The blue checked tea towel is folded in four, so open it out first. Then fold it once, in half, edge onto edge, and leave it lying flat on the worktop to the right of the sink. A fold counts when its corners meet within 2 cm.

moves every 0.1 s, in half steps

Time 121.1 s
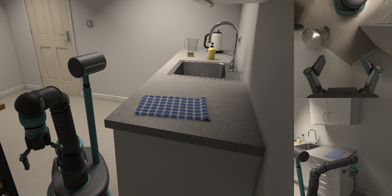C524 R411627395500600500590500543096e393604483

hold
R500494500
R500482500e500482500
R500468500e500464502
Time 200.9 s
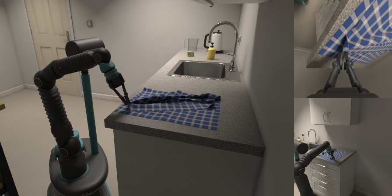C524 R479599466545587480585465539002e369584507

hold
R500500500
hold
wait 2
R487502504503500494500
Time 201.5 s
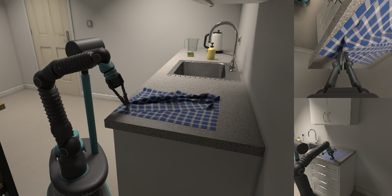C524 R479599466545587481585465538002e369584507

R473504508506500489500
R464502511506500485500
R468504510506502487500
R479502507503502492500
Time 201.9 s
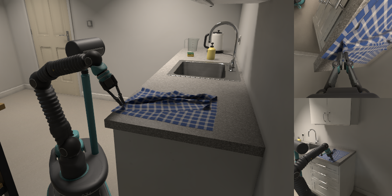C524 R473600468553583484582456536002e359586512

hold
hold
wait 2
R500500500500500500533
hold
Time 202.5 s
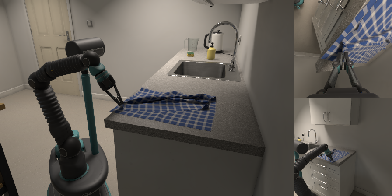C524 R472600469553583484582455536002e358587513

hold
hold
hold
hold
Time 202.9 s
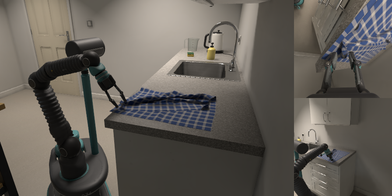C524 R472600469553583484582455536035e358587513

hold
hold
R496492501
R486478502
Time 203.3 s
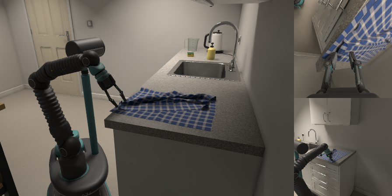C524 R471599469553583484582455536035e358587513

R479464505
R477460507
R483468506
R492484503
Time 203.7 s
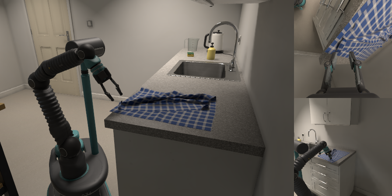C524 R467591470553583484581455536035e357587514

R498496500
hold
hold
R518478498483476504510
R538456499465452507500
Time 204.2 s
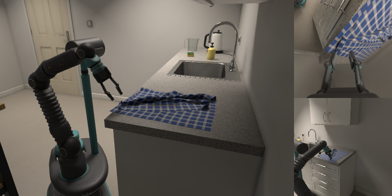C524 R468589470554583483579457543035e359587513

R557458500458442510500
R563470499458442512500
R571480498458442514500
R573484498458442514500
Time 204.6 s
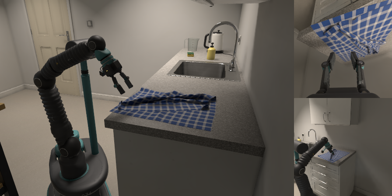C524 R481582470553582481554484582045e371583506

R575488496458442514500
R577490497458442514500
R577492499458442514500
R575494498458444514500
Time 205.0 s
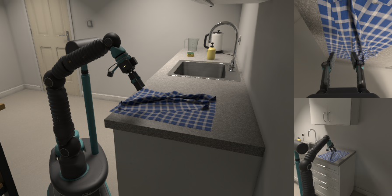C524 R498580469553582478514517598045e387581500

R573496498455444516500
R573498500455444516500
R571498500455446516500
R568500501455446516500
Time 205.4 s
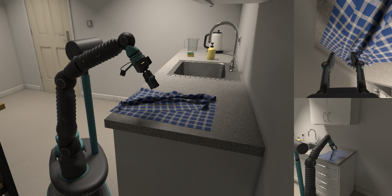C524 R512579469552581474476543587045e402582498

R568502501453446516500
R566504501453446516500
R566506503453448518500
R566508503453448518500
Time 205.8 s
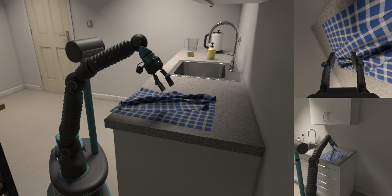C524 R526580469554578468441562551045e415585497

R566510503451450519500
R564512503451450519500
R566516505451450519500
R564516503451452521500
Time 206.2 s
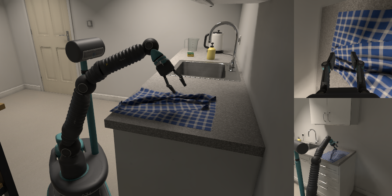C524 R542583470556573460420559495045e426588498

R568520505449452521500
R570522504449452521500
R568524505448452523500
R570526506450454523500
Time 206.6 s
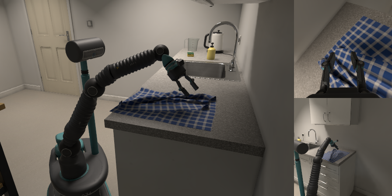C524 R557587471559566454422534448045e437593499

R568526505453458522500
R560526504457462518500
R536516505472476510500
hold
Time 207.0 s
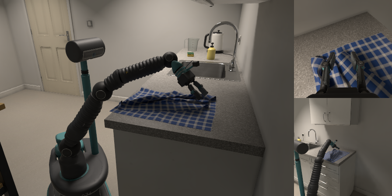C524 R569593472563561451436505423045e446598500

hold
hold
hold
hold
R503516492501500506500
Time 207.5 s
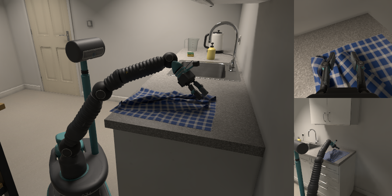C524 R569592472563560451436504423045e445598500

R508534485503502510500
R512546484502502512500
R508542485502502512500
R503534490503502508500
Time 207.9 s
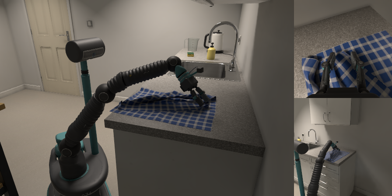C524 R571601469557566452435500424045e450601499

R501524496
R498510500
R500506500
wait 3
R500504502500500502494
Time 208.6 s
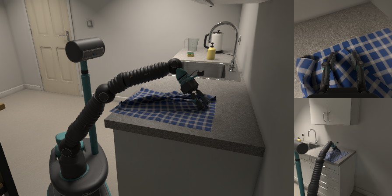C524 R571603468556567452435500424045e449601499

R498502502500500502490
R500502502500500500490
R502502500500500500490
R500500500
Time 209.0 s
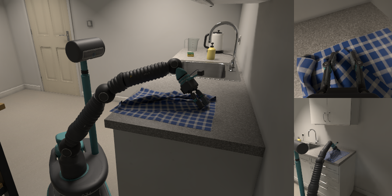C524 R571603469556567451435500424040e449601499

R500502500502500500490
R500502500502500500490
R500502498500500500490
R500502500500500500490
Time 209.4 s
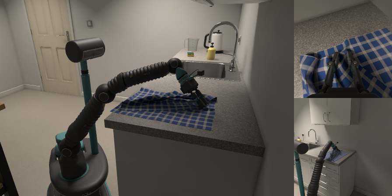C524 R571603469556567452435500424019e449601499

hold
R500502502500500500492
R500502500500500500492
R500502500
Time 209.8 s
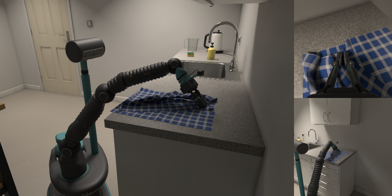C524 R571603469556567452435500424006e449600499

R500502500500500502495
hold
R500502500500500500500
hold
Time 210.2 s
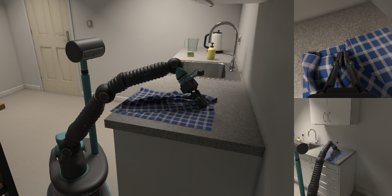C524 R571603469556567452435500424006e449601499

hold
hold
hold
R500500498
R495492491
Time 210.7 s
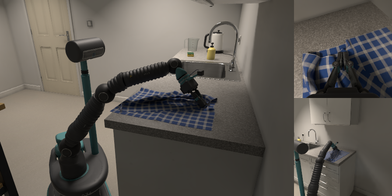C524 R571603469556567452435500424002e449601499

R490482483498500498500
R485472478
R483468475496500497500
R483468473
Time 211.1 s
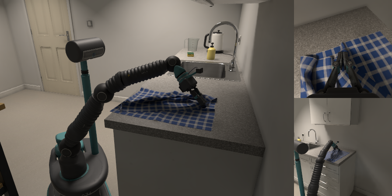C524 R568598465557566451435500424002e447599497

R483474475498502498500
R490486484
R497494495498500500500
hold
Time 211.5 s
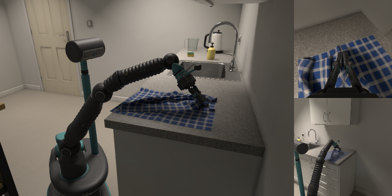C524 R566595461557565450435499424002e446599496

hold
hold
hold
R498492482499506496500
R496484459497512494500
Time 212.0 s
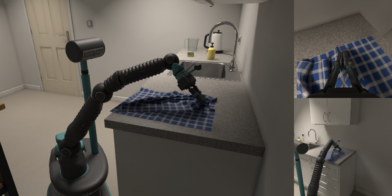C524 R566594459557564448432500426002e446599496

R494486439495516493500
R494492428495520495500
R493502422495522495500
R489514422495522495500
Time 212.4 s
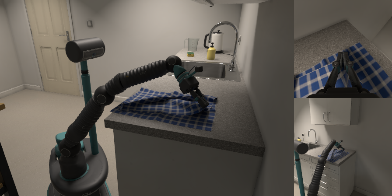C524 R565593445552560439424500435002e449601492

R488524426495520495500
R487530432497520495500
R488532444496518497500
R490530456498514498500
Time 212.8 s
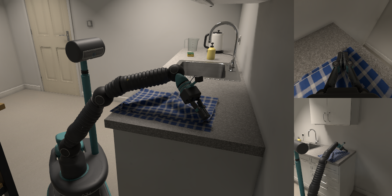C524 R562599431544557430415500447002e448601488

R493518477
hold
hold
hold
hold
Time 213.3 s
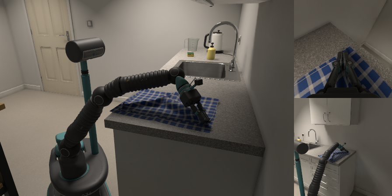C524 R561601428542556429414501449002e448600488

R508506489496500497500
R513512480493498495500
R508514483494498497500
R501506496498498502500
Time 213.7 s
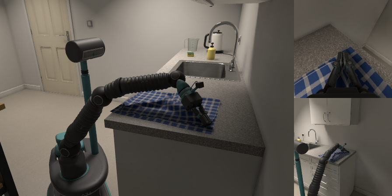C524 R563603425544553428414501448002e447600487

R500506500498500502500
R500504500500500500511
R496502497500500500500
R491502495500500502519
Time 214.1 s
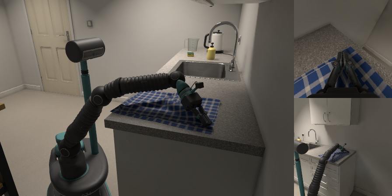C524 R563603425544553428415500448002e447600487

R489502492
R491502493500500500522
R493502495
R492502497502500500508
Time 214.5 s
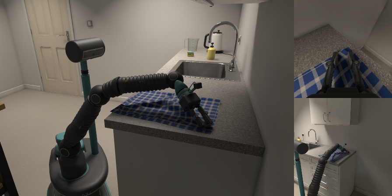C524 R561603424544552427415500448029e444598487

R491502495
R491502493500500500509
R491502493
R493502493500502502506
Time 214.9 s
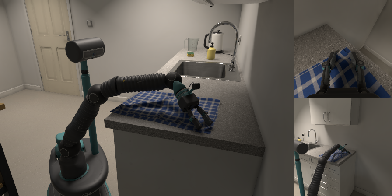C524 R559603423544553427415500448047e443597487

R493502493
hold
R496502497
hold
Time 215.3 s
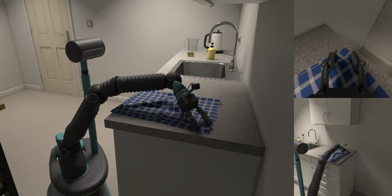C524 R558603422544553427414500449050e442597487

hold
hold
R500490500
R500478500
R495470505
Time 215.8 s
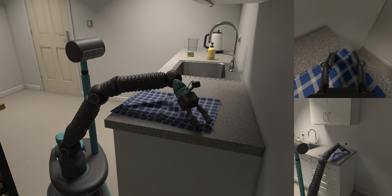C524 R558601422543553427414499449050e443598487

R490466511
R488466513
R490470513
R495480507
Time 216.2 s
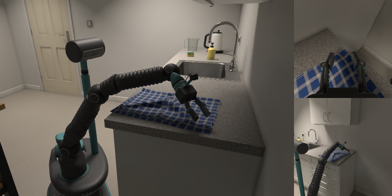C524 R556594425543553427414500449050e443597487

hold
hold
R498500500
hold
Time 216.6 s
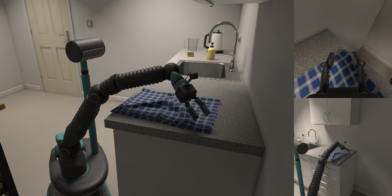C524 R556594425543553427414499449050e443597487

hold
hold
R472488514515510492495
R442478526530520486500
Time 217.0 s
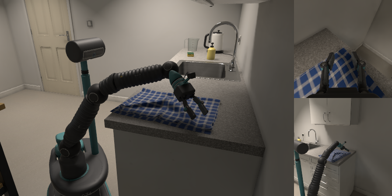C524 R554593426542555428413503451050e442597488

R420468537539528481500
R416474541545532480500
R409474544547536478500
R407478544549538481500
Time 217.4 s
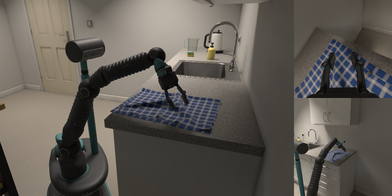C524 R534587435536572440407532482045e431591490

R407482546553542481500
R407486546553544483500
R409490546553546485500
R409496546552546487500
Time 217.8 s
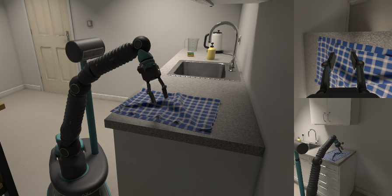C524 R514584445531586460413543526045e420587491

R409500548552548491500
R408502550551550495500
R408506550549552499500
R406510550546552500500
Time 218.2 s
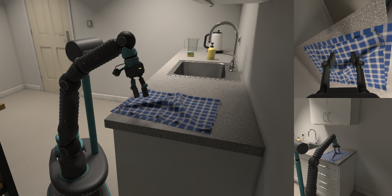C524 R497584455525595480430532564045e407583493

R411512548544550504500
R419512545539546507500
R432514539533540511500
R443514533527532510500
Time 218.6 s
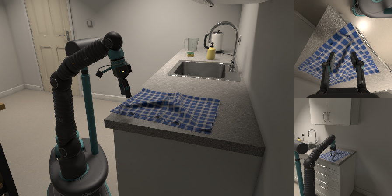C524 R479588465517598502458506591045e395582497

R467510518515518508500
R489502507505506505500
hold
R500500500
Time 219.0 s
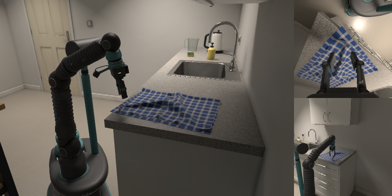C524 R476588467515599505463501593045e393582498

hold
hold
hold
R495500491494478497500
R490502484487454494500
